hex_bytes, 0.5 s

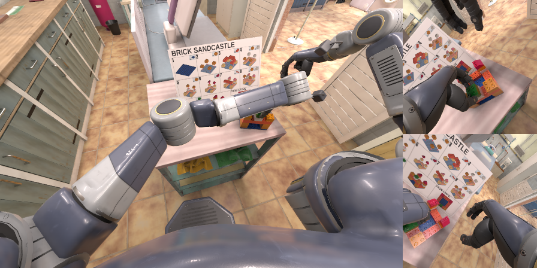R 352 338 473, 0 100 1, -36 -1 93, 49, tips 15 15 124, 24 78 125, 6 79 125, -10 40 66, -21 39 60. L 250 431 386, 0 100 1, -8 1 -100, 25, tips 15 -26 124, 24 -66 125, 6 -67 125, -10 -43 56, -22 -41 51. Base. Camera 1389, 0 84 54, 100 0 0

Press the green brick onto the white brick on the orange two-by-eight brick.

8057FE7FD8008008007F580080080080080080080080080080080080080080080080180C8AE7F18067F9E3F7F77EE7F87F380D800800800800800800800800800800800800800
